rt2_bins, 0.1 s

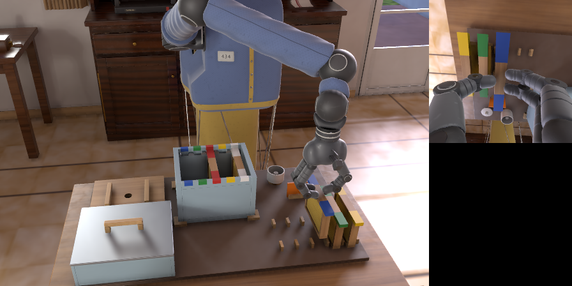R 919 100 160, 1 1 -100, 1 -100 -1, 15, tips 0 -20 158, 15 18 160, -15 18 160. Base. Camera 1803 -281 893, -84 9 -53, 11 99 -1

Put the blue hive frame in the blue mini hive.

0 126 122 144 128 128 128 255 128 128 128 128 128 128 128 128 128 128 128 128
